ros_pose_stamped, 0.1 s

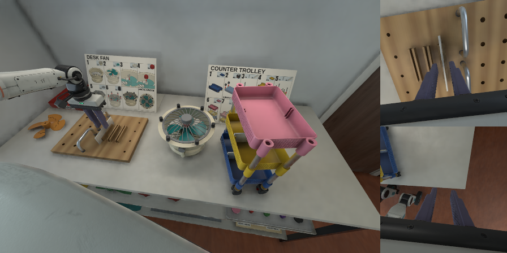R 519 -401 344, 0 0 -100, 18 -98 0, 32. L 413 606 85, -1 0 -100, -26 96 1, 28. Base. Head 23 48. Camera 143 31 598, 62 26 -74, 39 -92 0
right_pose: {position: {x: 0.5190, y: -0.4008, z: 0.3438}, orientation: {x: -0.996, y: -0.089, z: -0.002, w: 0.001}}
right_gripper: {position: 0.0325}
left_pose: {position: {x: 0.4131, y: 0.6064, z: 0.0845}, orientation: {x: 0.133, y: -0.991, z: -0.003, w: 0.002}}
left_gripper: {position: 0.0278}
base: {forward: 0.0000, left: 0.0000, turn_left: 0.000}
head: {pan: 0.401, tilt: 0.837}

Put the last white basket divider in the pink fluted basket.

right_pose: {position: {x: 0.5191, y: -0.4008, z: 0.3437}, orientation: {x: -0.996, y: -0.089, z: -0.002, w: 0.001}}
left_pose: {position: {x: 0.4131, y: 0.6064, z: 0.0645}, orientation: {x: 0.133, y: -0.991, z: -0.003, w: 0.001}}
